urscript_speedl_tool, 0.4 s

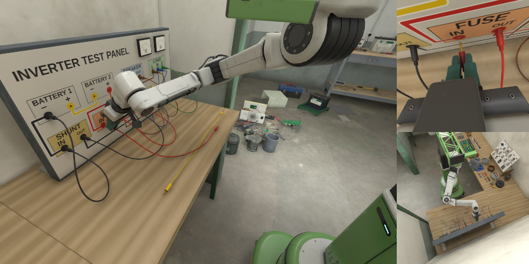R -319 396 586, -52 82 24, 41 -1 91, 10. Base. Camera 518, 3 57 82, 100 -5 0

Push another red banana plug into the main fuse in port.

speedl(in_tool([0.026, -0.003, 0.013, 0.00, 0.00, 0.00]), a=5)
rq_move(255)
set_base([0.000, 0.000, 0.000])
